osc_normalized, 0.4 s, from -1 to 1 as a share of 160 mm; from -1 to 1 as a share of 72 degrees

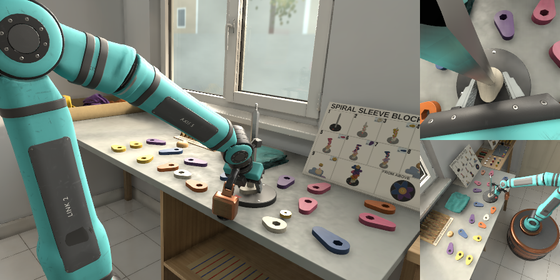R 575 13 33, 59 19 -78, 31 -95 0, 55. Base. Camera -186 -596 467, 66 70 -28, 73 -68 3

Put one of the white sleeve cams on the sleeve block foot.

[-0.003, 0.003, 0.003, -0.002, -0.003, 0.006, -0.32, 0.000, 0.000, 0.000]
